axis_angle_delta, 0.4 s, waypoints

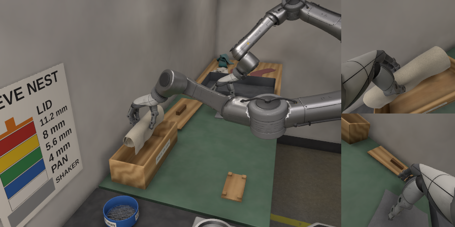R 683 -205 102, 0 0 -100, 100 -2 0, 104, tips 9 -10 133, 25 113 135, 7 113 135, -12 114 131. L 902 257 166, 9 0 -100, -100 -1 -9, 40, tips 13 -18 134, 25 -74 136, 7 -74 136, -11 -76 132. Base. Camera 438 1148 710, 33 -83 -45, -93 -36 -2

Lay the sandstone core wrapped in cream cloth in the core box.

right position: 0.0 0.0 0.0; rotation: 0.94 -0.34 -0.02 0.1; thumb: 0.0 0.0 0.0; index: 0.0 0.0 0.0; middle: 0.0 0.1 0.0; ring: 0.0 0.0 0.0
left position: -0.2 -0.1 -8.2; rotation: -0.02 0.32 0.95 0.4; gripper: 2.5; thumb: 0.3 -3.3 -0.8; index: -0.2 1.7 -0.5; middle: -0.1 1.1 -0.4; ring: 0.0 0.5 -0.2
base: 0.0 0.0 0.0
